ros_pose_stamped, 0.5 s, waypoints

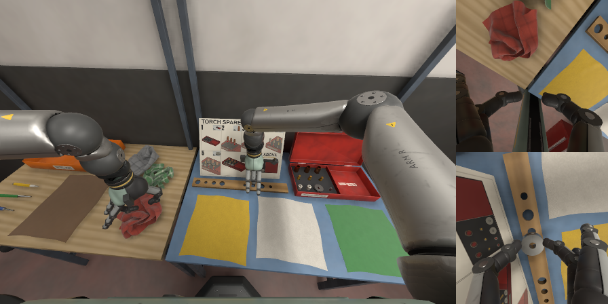R 557 -123 83, -7 -12 -99, -98 20 4, 34, tips 0 -26 145, 23 85 142, 0 25 146, -23 78 145. L 362 275 193, 0 1 -100, 44 -90 -1, 28, tips 0 24 129, 23 -102 129, 0 -22 131, -23 -103 129. Base. Head 0 45. Camera 137 2 672, 70 0 -71, 0 -100 0
right_pose: {position: {x: 0.5573, y: -0.1230, z: 0.0833}, orientation: {x: 0.632, y: -0.772, z: 0.027, w: 0.066}}
right_gripper: {position: 0.0336}
right_thumb: {thumb_x: 0.0000, thumb_y: -0.0262, thumb_z: 0.1449}
right_index: {index_x: 0.0230, index_y: 0.0849, index_z: 0.1425}
right_middle: {middle_x: 0.0000, middle_y: 0.0252, middle_z: 0.1464}
right_ring: {ring_x: -0.0230, ring_y: 0.0779, ring_z: 0.1452}
left_pose: {position: {x: 0.3617, y: 0.2752, z: 0.1934}, orientation: {x: -0.974, y: -0.226, z: 0.000, w: 0.004}}
left_gripper: {position: 0.0282}
left_thumb: {thumb_x: 0.0000, thumb_y: 0.0240, thumb_z: 0.1287}
left_index: {index_x: 0.0230, index_y: -0.1023, index_z: 0.1294}
left_middle: {middle_x: 0.0000, middle_y: -0.0219, middle_z: 0.1310}
left_ring: {ring_x: -0.0230, ring_y: -0.1027, ring_z: 0.1290}
base: {forward: 0.0000, left: 0.0000, turn_left: 0.000}
head: {pan: 0.000, tilt: 0.785}

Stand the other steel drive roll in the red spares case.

right_pose: {position: {x: 0.5454, y: -0.3160, z: 0.0830}, orientation: {x: 0.512, y: -0.856, z: 0.013, w: 0.070}}
right_gripper: {position: 0.0189}
right_thumb: {thumb_x: 0.0000, thumb_y: -0.0201, thumb_z: 0.1434}
right_index: {index_x: 0.0230, index_y: 0.0848, index_z: 0.1426}
right_middle: {middle_x: 0.0000, middle_y: 0.0150, middle_z: 0.1440}
right_ring: {ring_x: -0.0230, ring_y: 0.0776, ring_z: 0.1454}
left_pose: {position: {x: 0.3616, y: 0.2743, z: 0.1937}, orientation: {x: -0.974, y: -0.226, z: 0.000, w: 0.004}}
left_thumb: {thumb_x: 0.0000, thumb_y: 0.0246, thumb_z: 0.1295}
left_index: {index_x: 0.0230, index_y: -0.1022, index_z: 0.1295}
left_middle: {middle_x: 0.0000, middle_y: -0.0218, middle_z: 0.1310}
left_ring: {ring_x: -0.0230, ring_y: -0.1030, ring_z: 0.1294}
base: {forward: 0.0000, left: 0.0001, turn_left: 0.000}
